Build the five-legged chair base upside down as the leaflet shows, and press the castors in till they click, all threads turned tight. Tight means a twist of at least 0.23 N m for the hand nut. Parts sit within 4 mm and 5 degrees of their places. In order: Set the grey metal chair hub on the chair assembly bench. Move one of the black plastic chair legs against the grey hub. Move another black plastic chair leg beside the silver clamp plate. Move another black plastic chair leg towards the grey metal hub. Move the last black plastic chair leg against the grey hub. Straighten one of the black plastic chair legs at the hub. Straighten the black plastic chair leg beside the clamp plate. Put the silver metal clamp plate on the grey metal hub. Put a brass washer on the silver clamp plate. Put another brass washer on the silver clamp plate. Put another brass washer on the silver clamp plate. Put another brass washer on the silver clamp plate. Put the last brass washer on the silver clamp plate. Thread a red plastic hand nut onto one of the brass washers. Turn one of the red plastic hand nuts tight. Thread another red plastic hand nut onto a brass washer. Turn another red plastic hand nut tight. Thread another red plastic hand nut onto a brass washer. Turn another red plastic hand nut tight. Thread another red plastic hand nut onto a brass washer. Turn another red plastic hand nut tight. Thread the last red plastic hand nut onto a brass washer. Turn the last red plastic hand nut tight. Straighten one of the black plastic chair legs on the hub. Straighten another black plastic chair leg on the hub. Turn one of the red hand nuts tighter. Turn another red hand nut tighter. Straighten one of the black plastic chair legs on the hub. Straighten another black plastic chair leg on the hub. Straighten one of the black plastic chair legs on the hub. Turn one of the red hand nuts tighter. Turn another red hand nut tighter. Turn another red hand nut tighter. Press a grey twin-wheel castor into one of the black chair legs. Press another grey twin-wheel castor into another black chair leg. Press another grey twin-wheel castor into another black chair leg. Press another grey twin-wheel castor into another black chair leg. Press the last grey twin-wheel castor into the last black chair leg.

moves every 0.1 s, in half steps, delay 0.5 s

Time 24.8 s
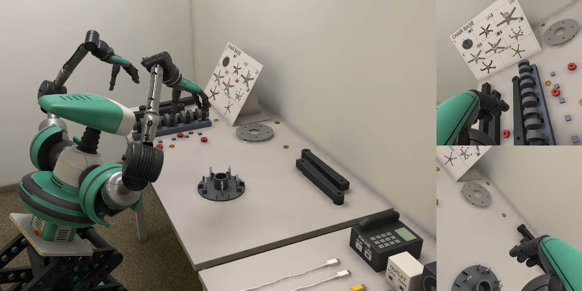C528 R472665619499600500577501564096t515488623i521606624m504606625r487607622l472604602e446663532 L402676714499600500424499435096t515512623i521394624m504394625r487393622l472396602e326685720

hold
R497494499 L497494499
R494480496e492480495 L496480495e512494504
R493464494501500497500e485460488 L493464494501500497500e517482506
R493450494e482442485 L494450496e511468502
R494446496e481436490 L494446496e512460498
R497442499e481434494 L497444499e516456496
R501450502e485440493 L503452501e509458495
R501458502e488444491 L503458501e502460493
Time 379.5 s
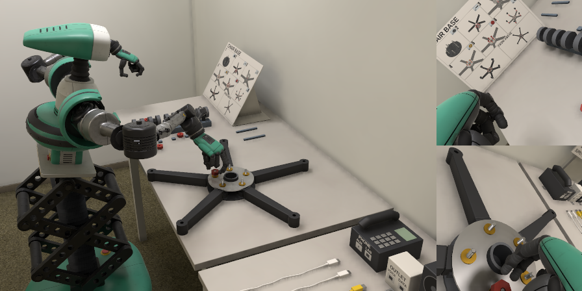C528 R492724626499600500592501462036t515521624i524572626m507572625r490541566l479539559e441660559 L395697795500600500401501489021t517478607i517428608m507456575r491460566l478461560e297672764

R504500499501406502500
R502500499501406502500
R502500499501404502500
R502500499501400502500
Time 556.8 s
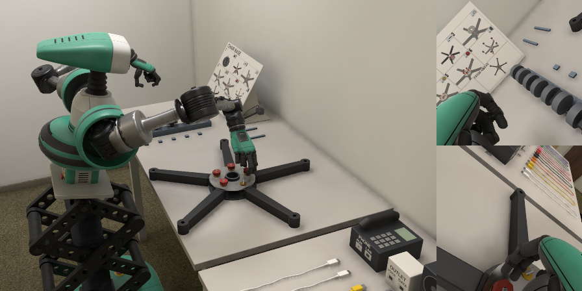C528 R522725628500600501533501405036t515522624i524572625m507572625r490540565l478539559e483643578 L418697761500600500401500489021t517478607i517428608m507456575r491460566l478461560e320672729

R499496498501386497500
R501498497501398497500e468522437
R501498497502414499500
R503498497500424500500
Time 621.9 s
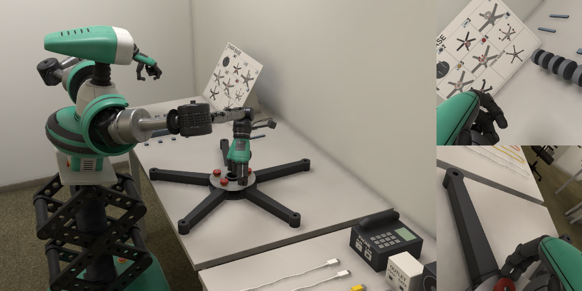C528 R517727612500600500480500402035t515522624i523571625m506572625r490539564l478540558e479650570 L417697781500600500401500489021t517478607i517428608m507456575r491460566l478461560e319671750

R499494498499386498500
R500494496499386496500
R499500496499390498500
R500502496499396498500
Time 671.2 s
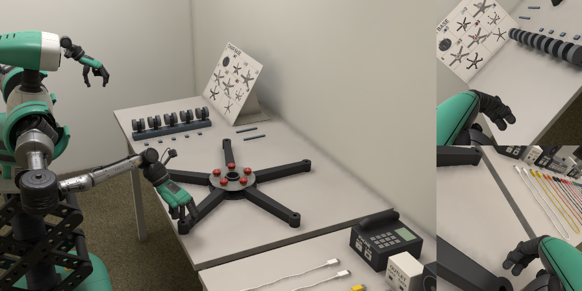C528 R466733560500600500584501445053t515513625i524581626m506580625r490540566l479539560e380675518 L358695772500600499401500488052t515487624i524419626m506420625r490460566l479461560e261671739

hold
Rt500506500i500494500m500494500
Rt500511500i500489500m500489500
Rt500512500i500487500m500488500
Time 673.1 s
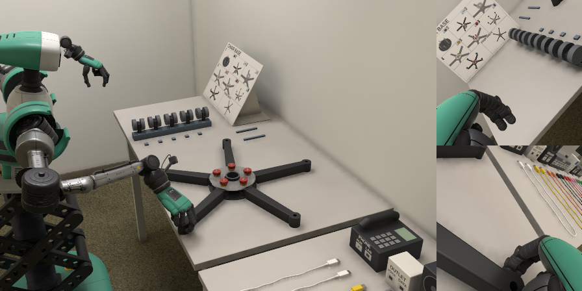C528 R466738560500600500584500445029t515524624i524567626m506569625r490540560l479539554e381674519 L358695772500600499401500488052t515487624i524419626m506420625r490460566l479461560e261671739

R493498505
R491498505
R491498505r500501499l500501499
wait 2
Rt499509498i500495498m500495498r500501499
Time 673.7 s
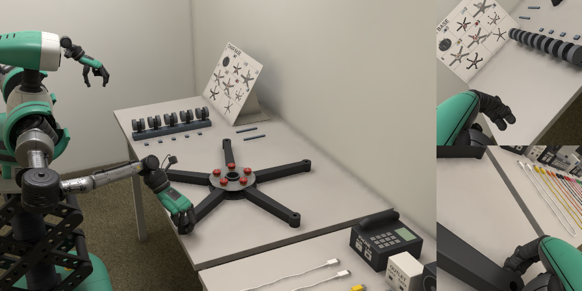C528 R466738560500600500584500445029t515524624i524568626m506569625r490541557l478541552e381674519 L358695772500600499401499488052t515487624i524419626m506420625r490460566l479461560e261671739

Rt499510498i500494498
Rt499508498i500495499m500496499
Rt500503499i499499500m500499500
Rt500499500i499501500m500501500r500499500
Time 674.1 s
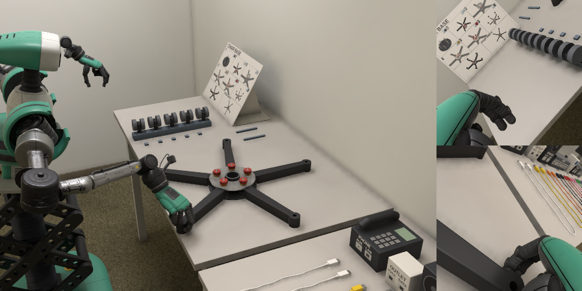C528 R465738561500600500583500445029t516524624i524568626m506569625r490542556l478542551e380674519 L358695772500600499401500488052t515487624i524419626m506420625r490460566l479461560e261671739

Rt500499500i499502500m500502500
Rt500498500i500502500m500502500
Rt500498500i500503500m500503500
Rt500495500i500507500m500505500r500500502l500499501
Rt500491500i500510500m500509500r500501504
Rr500499505l501498505
Rt499496500r500499503l501499503
Rr500498504l501499506
Rr500498503
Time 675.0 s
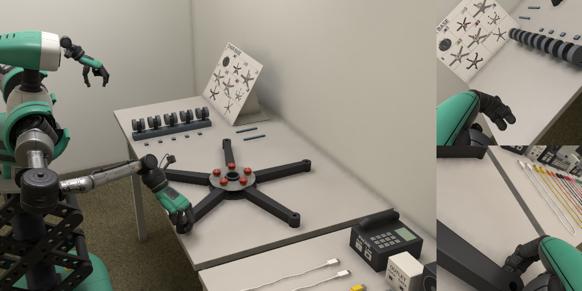C528 R465738561500600500584500445036t516521624i523571625m506572625r490542556l478542551e380674519 L358695772500600499401500488052t515487624i524419626m506420625r490460566l479461560e261671739

Rr500499503l500499504
Rr500500502
hold
Rr500501501
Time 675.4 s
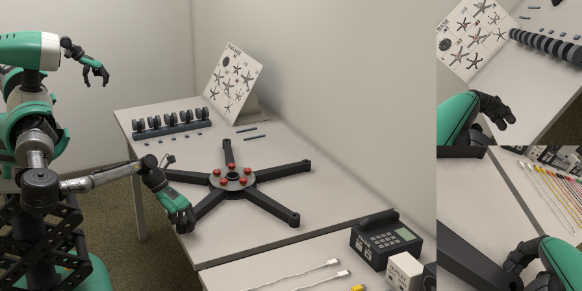C528 R465738561500600500584500445052t515514624i523580625m506580625r490541561l479540555e380674519 L358695772500600499401500488052t515487624i524419626m506420625r490460566l479461560e261671739

R498498501r500501501
R498484501
R499466498
R499452498
R500448500
R500454500
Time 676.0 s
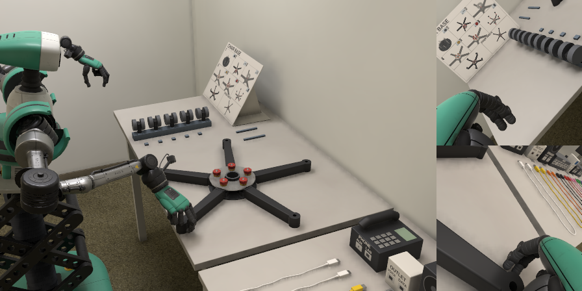C528 R465738561500600500584500445052t515513624i523580625m506580625r490540565l478539560e380674519 L358695772500600499401500488052t515487624i524419626m506420625r490460566l479461560e261671739

R500464500
R500478500
hold
hold
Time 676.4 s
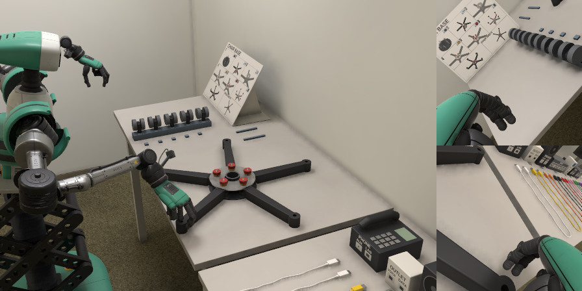C528 R465732561500600501584500445052t515513624i523580625m506580625r490541566l478539560e379675518 L358695772500600499401500488052t515487624i524419626m506420625r490460566l479461560e261671739

hold
B502498500
B509490500
B518480500
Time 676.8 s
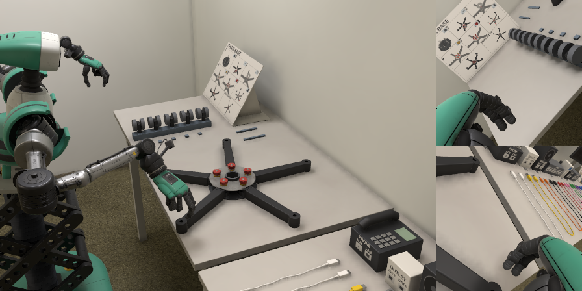C528 R465724561500600501584501445052t515513624i523580625m506580625r490541566l478539560e379674518 L358695772500600499401500488052t515487624i524419626m506420625r490460566l479461560e261671739

B527471500
B534464500
B538459500
B539459500
B537461500
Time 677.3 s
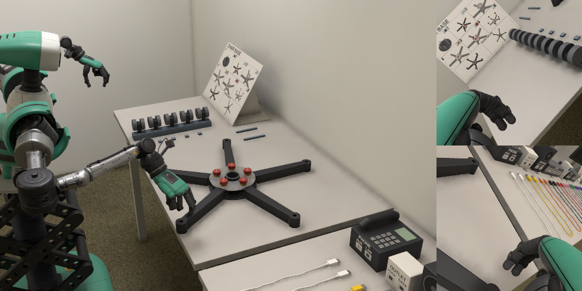C528 R466723561500600500584500445052t515513624i523580625m506580625r490541566l478539560e381674517 L359696772500600499401500488052t515487624i524419626m506420625r490460566l479461560e263671738

B532465500
B525472500
B516482500
hold
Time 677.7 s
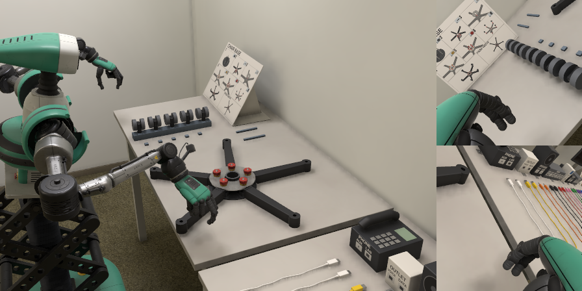C528 R484724552500600501584501445052t515513624i523580625m506580625r490541566l478539560e399674509 L378696763500600499401500488052t515487624i524419626m506420625r490460566l479461560e281671730

hold
hold
hold
hold
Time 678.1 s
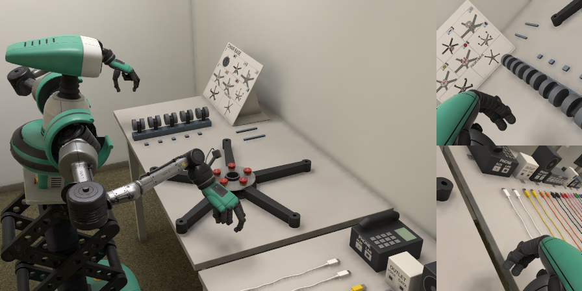C528 R503725543499600501584501445052t515513624i523580625m506580625r490541566l478539560e416674500 L397695754499600500401499488052t515487624i524419626m506420625r490460566l479461560e299671721

hold
hold
hold
hold
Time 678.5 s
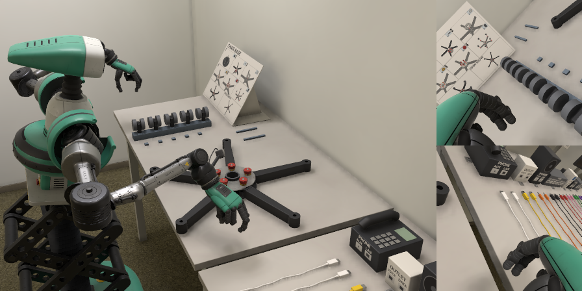C528 R504724542500600501584500445052t515513624i523580625m506580625r490541566l478539560e419674499 L398695753500600499401500488052t515487624i524419626m506420625r490460566l479461560e301671720

hold
R502496499
R508478504500494500500
R519458510500486500500
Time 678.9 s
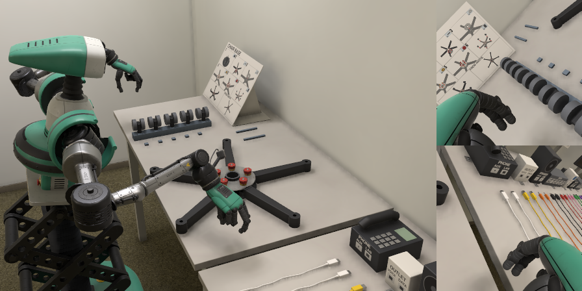C528 R505724542500600501584501445052t515513624i523580625m506580625r490541566l478539560e419674499 L398695753499600499401499488052t515487624i524419626m506420625r490460566l479461560e301671720

R544454520500468500500
R567462531498450501500
R582480538498440501500
R590494542500434500500
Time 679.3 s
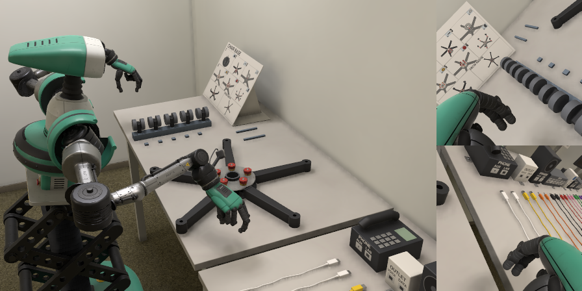C528 R505724542500600501584501445052t515513624i523580625m506580625r490541566l478539560e419674499 L398695753500600499401499488052t515487624i524419626m506420625r490460566l479461560e301671720

R592500543500432500500
R592502543499432498500
R592502543501432497500e573468548
R592504541502432499500e576468562
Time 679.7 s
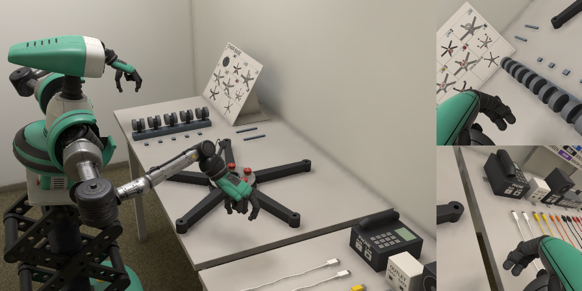C528 R513715546499600500594501465052t515513624i523580625m506580625r490541566l478539560e423672500 L398695753500600499401500488052t515487624i524419626m506420625r490460566l479461560e301671720

R588512538501438497500
R576528534501446497500
R553538523501462497500
R528538513501478497500
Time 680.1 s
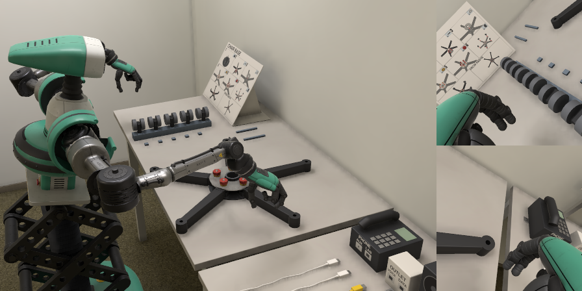C528 R532715554498600499599502512052t515513624i523580625m506580625r490541566l478539560e436665507 L398695753500600499401500488052t515487624i524419626m506420625r490460566l479461560e301671720

R510524505
hold
hold
hold
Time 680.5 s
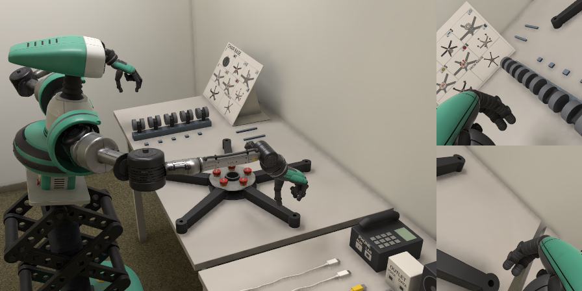C528 R551717562499600500584501554052t515513624i523580625m506580625r490541566l478539560e453662522 L398696753500600499401500488052t515487624i524419626m506420625r490460566l479461560e301671720

R493476505500494500500t500503500i500497500m500497500
R481452513500488500500t500505500i500495500m500495500
R459448532500474500500t500505500i500495500m500495500
R436462551500460500500t500504500i500496500m500496500e482484479
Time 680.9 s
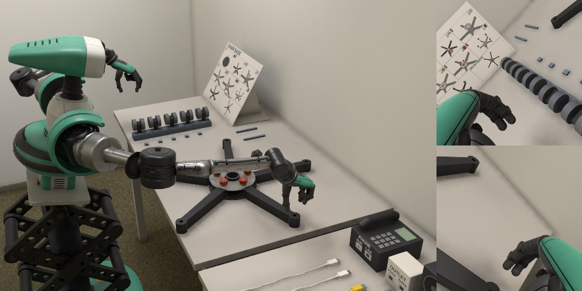C528 R554722564500600500578500563052t515513624i523580625m506580625r490541566l478539560e457664527 L398695753500600499401500488052t515487624i524419626m506420625r490460566l479461560e301671720

R421478563500452500500t500504500
R417490569500448500500t500501500
R413500570498446501500t500502500i500498500m500498500
R413500570500446500500t501500500i500499500m500499500
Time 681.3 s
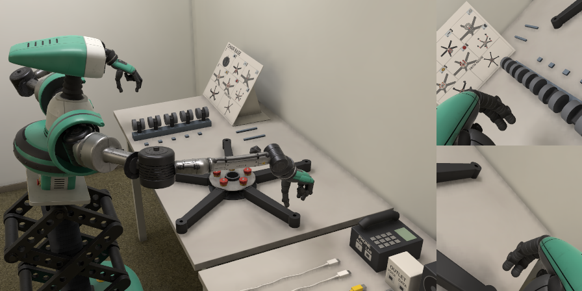C528 R554719565500600500576500565049t515515624i523579626m506579625r490541566l478539560e456663526 L398696753500600499401499488052t515487624i524419626m506420625r490460566l479461560e301671720

R413502570501446502500t500499500
R411502571501444502500t500499500m500501500
R411500571499444503500e511496513
R413504570499446503500e516490520
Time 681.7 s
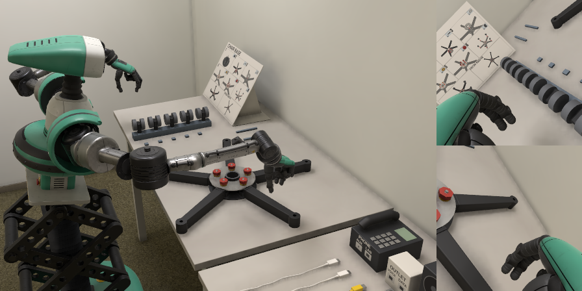C528 R538712578501600500551500586039t515520624i523574625m506574625r490541566l478539560e452661521 L398695753500600499401500488052t515487624i524419626m506420625r490460566l479461560e301671720

R419512568501450502500
R427522561501454502500
R449534540501468502500
R470538524501482502500
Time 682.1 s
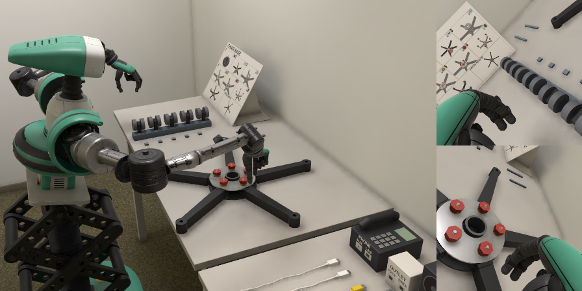C528 R522712591501600500519500598038t515520624i523573625m506573625r490541566l478539560e452662520 L398695753500600499401499488052t515487624i524419626m506420625r490460566l479461560e301671720

R488526509
hold
R500500500
hold
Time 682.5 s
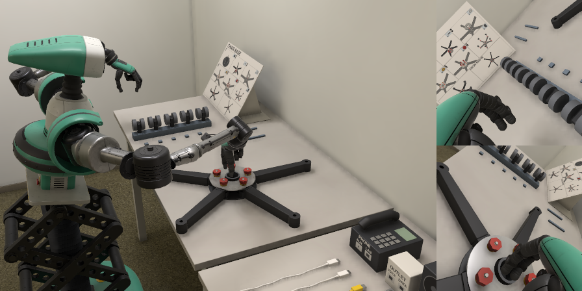C528 R503714607501600500477501597039t515520624i523573625m506574625r490541566l478539560e455662524 L398695753500600499401500488052t515487624i524419626m506420625r490460566l479461560e301671720

R500502500
R501516504500502500500
R503532508500504500500
R502538506500504500500
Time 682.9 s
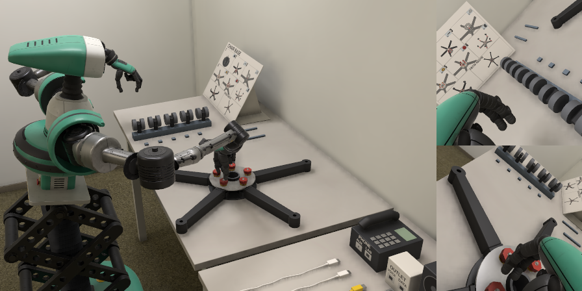C528 R500720610500600500469500595039t515520624i523573625m506574625r490541566l478539560e456663526 L398695753500600499401499488052t515487624i524419626m506420625r490460566l479461560e301671720

R503534503
R500520500
hold
hold
hold
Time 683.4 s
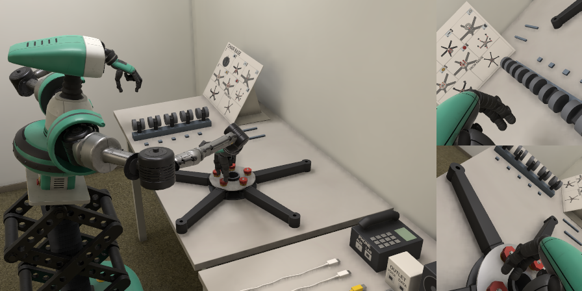C528 R500723611500600500471500596039t515520624i523573625m506574625r490541566l478539560e457664526 L398695753500600499401500488052t515487624i524419626m506420625r490460566l479461560e301671720

Rt500506500i500494500m500494500
R501498497503502501500t500511500i500489500m500489500
Rt500506499i500497499m500497499
R499500498500500500500t501519494i499491497m500492496r500500498l501501498
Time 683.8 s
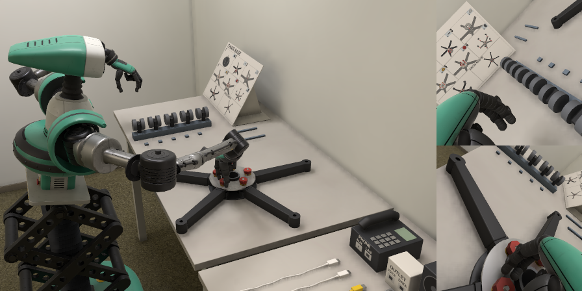C528 R500728611500600500472500596039t515520624i523573625m506574625r490541566l478539560e457666527 L398695753500600499401499488052t515487624i524419626m506420625r490460566l479461560e301671720

Rt503533487i498483494m499485493r500500497
R500498500500502500500t505540481i497478492m499480491l501500497
R501498502500514500500t504532486i497482494m499484494r500500497l500500497e495492493
R501498502500530500500t503527489i497484495m500487495r500500497
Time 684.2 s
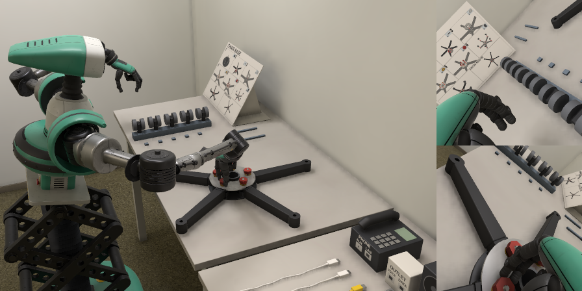C528 R500727611500600501473499596025t515527624i524567626m506567626r490541566l478539560e457666527 L398696753500600499401500488052t515487624i524419626m506420625r490460566l479461560e301671720

R501496502502544499500i498484495r500500497l500500498
R501496502502554499500t504531486i498482494m500485494r500500497l500501498
R501498502502558499500t503526489i498485495m500488495l500501498
R501496502502560499500t504529488i497485495m500487495r500501497l500501498e479488478
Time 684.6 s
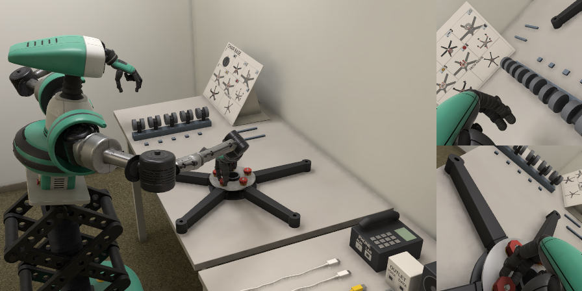C528 R500728611500600500474499597020t515530623i524565625m505565624r490540563l479539557e457666526 L398695753500600499401499488052t515487624i524419626m506420625r490460566l479461560e301671720

R501496502500560500500t506531486i496484494m500486494l500501498
R503496501500560500500t507534485i496482494m500485494
R503496503502560499500t508533486i496483494r499501499l500501499
R503496503502560499500t509532486m500486494
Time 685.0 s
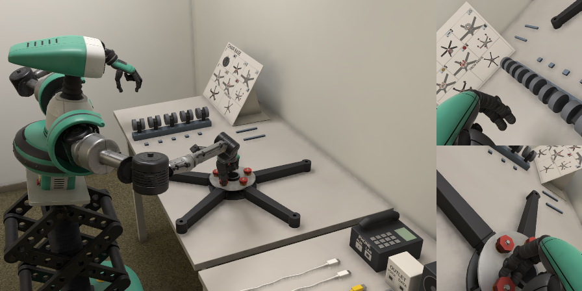C528 R500728611500600500507500600020t514530623i525565625m505564624r490540559l479540554e453665521 L398695753500600499401500488052t515487624i524419626m506420625r490460566l479461560e301671720

R503496501500560500500t511531487i496485494m500487494r499501499
R503496501500560500500t512528489i497487495m499488495r500501499
R503496501500560500500t512527490m499489496e514490516
R503496501500562500500t511526490i498487496m499490496
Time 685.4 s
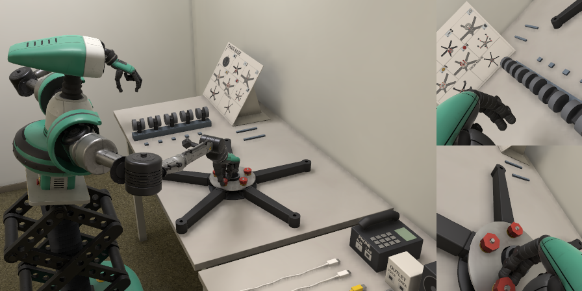C528 R500728611500600500543500590020t511530623i525564625m506565624r491541557l478541552e449663518 L398695753500600499401500488052t515487624i524419626m506420625r490460566l479461560e301671720

R503496503500562500500
R503496503500560500500t511526491i497488496
R503496503500560500500t512525491i497488496m500491496e532488541
R503498501498558501500
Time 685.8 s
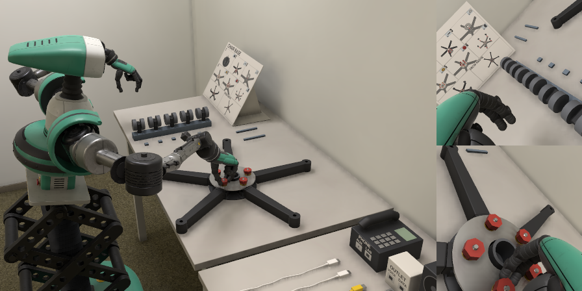C528 R500728611500600501580500560020t511530623i524564625m506564624r490542556l478542551e449663518 L398695753500600499401499488052t515487624i524419626m506420625r490460566l479461560e301671720

R503496501497538499500t513525491
Rt514526490
hold
hold
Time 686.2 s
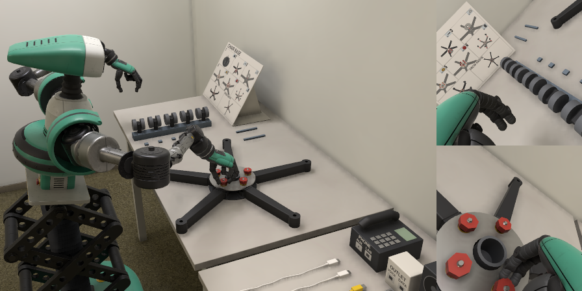C528 R500728611500600501598500520020t511529624i523564625m506564624r490543556l478542551e454662523 L398695753500600500401500488052t515487624i524419626m506420625r490460566l479461560e301671720

Rt512521493i499491497m500493497
Rt504507498i499497499m500498499
Rt500499500i500501500m500501500
Rt500499500i500501500m500501500
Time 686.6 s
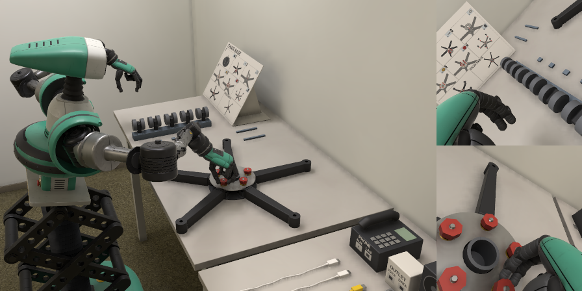C528 R500728611501600500600499499020t510529623i523563625m506564624r490543556l478542551e458660529 L398695753500600499401500488052t515487624i524419626m506420625r490460566l479461560e301672720

Rt501499500i500502500m500502500
Rt502499500i500503500m500503500
R500500500t503495500i500506500m500506500r500499501l500499501
Rt505493500i500506500m500506500r500497503l500500503
Rt505494501i500505501m500505501r500498506l500499504
Rt503498501l501497504
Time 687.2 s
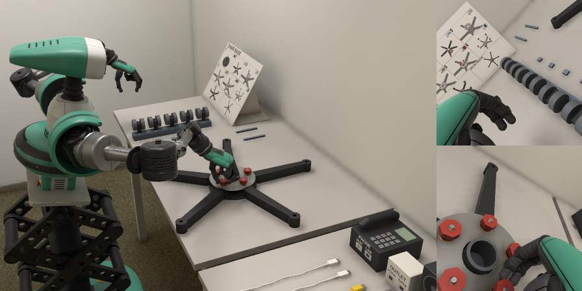C528 R500728611501600500600499499023t509527624i523564625m506565624r490543556l478542551e458660529 L398695753500600499401499488052t515487624i524419626m506420625r490460566l479461560e301672720

Rt501501500i500501500r500500503l501498504
Rr500500502l501499504
R500498500r500500502l500500502
R500484500r500500502l500500502
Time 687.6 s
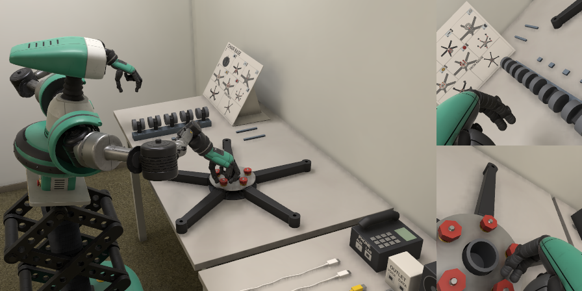C528 R500727611501600500600499499034t512521624i523570625m506571624r490541557l478541552e458660529 L398695753500600499401499488052t515487624i524419626m506420625r490460566l479461560e301672720

R500468500r500500502
R499464498r500500502
R499468498
R500480500
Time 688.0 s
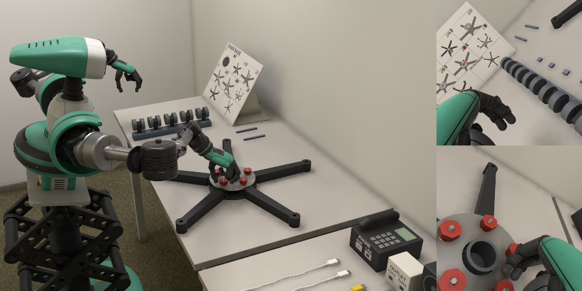C528 R500728611501600500600499499038t515520624i523573625m506573625r490540562l479539558e458660529 L398695753500600499401499488052t515487624i524419626m506420625r490460566l479461560e301672720

hold
hold
hold
hold
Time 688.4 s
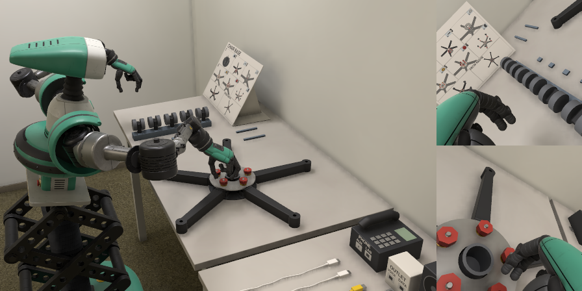C528 R500723611501600500600499499038t515520624i523573625m506573625r490540565l478539560e457659528 L398695753500600499401500488052t515487624i524419626m506420625r490460566l479461560e301672720

R500494506500486500500e495490498
R504488516500472500500
R505480524500458500500
R504484528498448501500
R507478531499444498500
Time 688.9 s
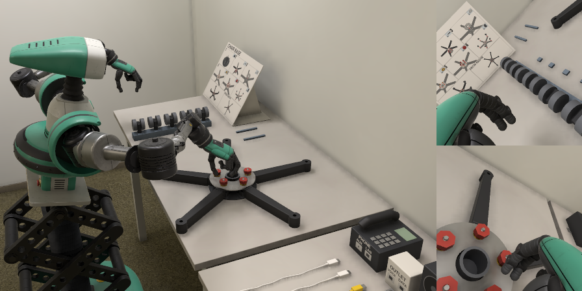C528 R500720611501600500600499499038t515520624i523573625m506573625r490540566l478539560e457658528 L398695753500600499401499488052t515487624i524419626m506420625r490460566l479461560e301672720

R507478530500448500500
R504482522502460499500
R503486514502470499500
R500494506
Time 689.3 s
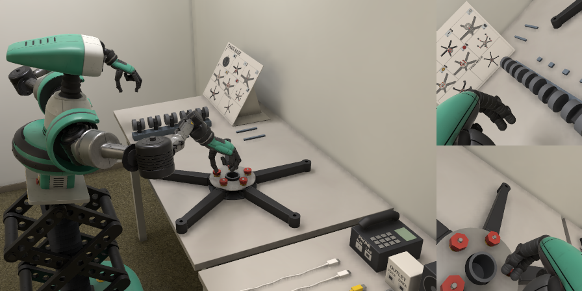C528 R501718615500600500598500522038t515520624i523573625m506573625r490540566l478539560e456657527 L398696753500600499401499488052t515487624i524419626m506420625r490460566l479461560e301670720

hold
R501500502500500500500
hold
hold
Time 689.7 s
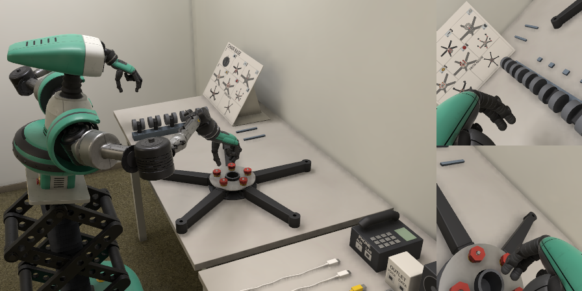C528 R502714620500600500586500551038t515520624i523573625m506573625r490540566l478539560e455657526 L398695753500600499401499488052t515487624i524419626m506420625r490460566l479461560e301670720

B499500500
B491500500
B478501500
B470502500
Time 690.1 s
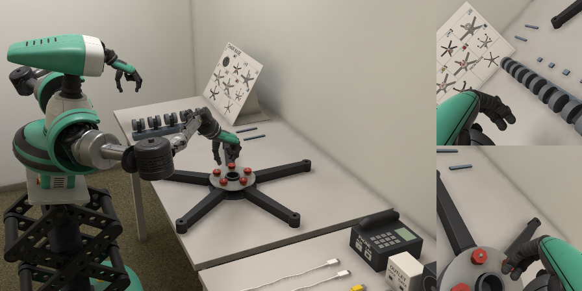C528 R503713621500600500582500557038t515520624i523573625m506573625r490540566l478539560e455657526 L398695753500600499401500488052t515487624i524419626m506420625r490460566l479461560e301670720

B473502500
hold
hold
hold
hold
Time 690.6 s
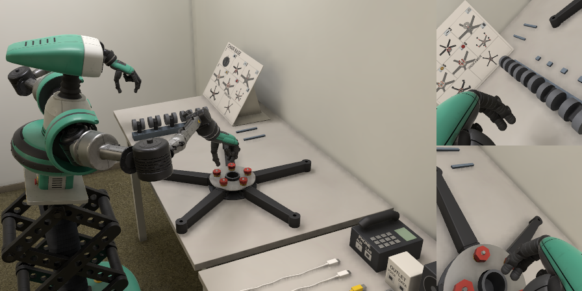C528 R500714620500600500583500557038t515520624i523573625m506573625r490540566l478539560e452657525 L395696752499600499401499488052t515487624i524419626m506420625r490460566l479461560e297670719

R492492496
hold
hold
hold
